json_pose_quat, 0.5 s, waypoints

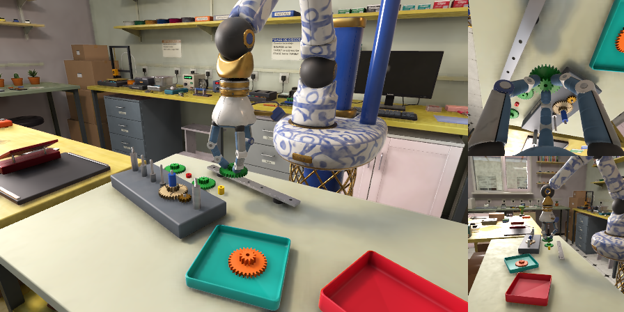R 493 -20 100, 0 0 -100, 99 -13 0, 21, tips 0 -19 146, 16 8 146, -15 9 146. Camera 945 296 327, -77 -53 -36, -57 82 1
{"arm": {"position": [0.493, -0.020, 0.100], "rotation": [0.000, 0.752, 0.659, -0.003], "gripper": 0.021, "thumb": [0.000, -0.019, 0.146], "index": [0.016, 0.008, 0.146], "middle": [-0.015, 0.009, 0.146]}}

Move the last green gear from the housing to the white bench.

{"arm": {"position": [0.485, -0.007, 0.023], "rotation": [-0.003, 0.761, 0.649, 0.000], "gripper": 0.006, "thumb": [0.000, -0.009, 0.142], "index": [0.003, 0.001, 0.139], "middle": [-0.004, 0.003, 0.140]}}
